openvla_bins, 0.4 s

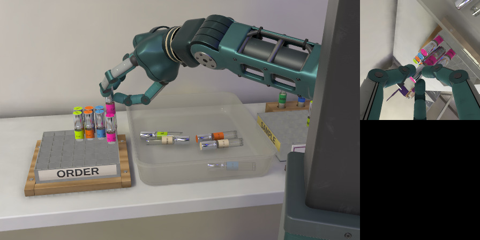R -121 -54 796, -73 50 47, 10 76 -64, 15, tips 0 -17 152, 11 6 150, -15 9 152. Base. Camera 427, 1 -90 -43

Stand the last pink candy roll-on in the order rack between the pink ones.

128 134 131 128 128 128 0 128 128 128 128 128 128 128 128 128 128 128 128
